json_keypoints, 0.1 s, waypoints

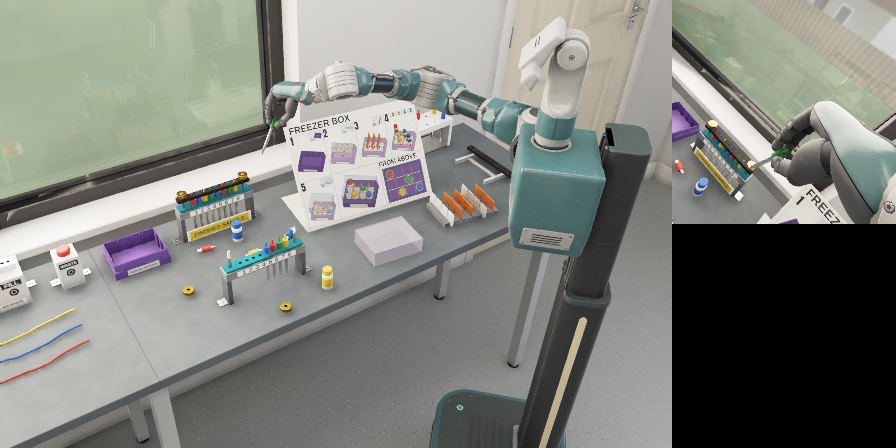R 696 -139 367, 41 -2 -91, 86 -32 40, 5, tips 15 35 124, 24 54 125, 6 56 125, -10 43 56, -22 42 51. Base. Camera 221 1261 1163, 18 -78 -61, -97 -23 1
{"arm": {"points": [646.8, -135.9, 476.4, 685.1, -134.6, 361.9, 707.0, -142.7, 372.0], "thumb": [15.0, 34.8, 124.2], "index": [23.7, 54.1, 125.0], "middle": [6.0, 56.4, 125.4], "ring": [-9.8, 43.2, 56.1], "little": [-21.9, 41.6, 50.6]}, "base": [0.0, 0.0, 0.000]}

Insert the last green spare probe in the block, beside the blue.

{"arm": {"points": [663.0, -58.3, 459.1, 684.2, -56.5, 340.6, 702.4, -63.1, 345.4], "thumb": [14.4, 44.8, 121.3], "index": [22.9, 50.0, 123.3], "middle": [5.7, 49.5, 122.3], "ring": [-9.9, 43.4, 56.1], "little": [-21.6, 41.7, 50.5]}, "base": [0.6, 0.0, 0.000]}
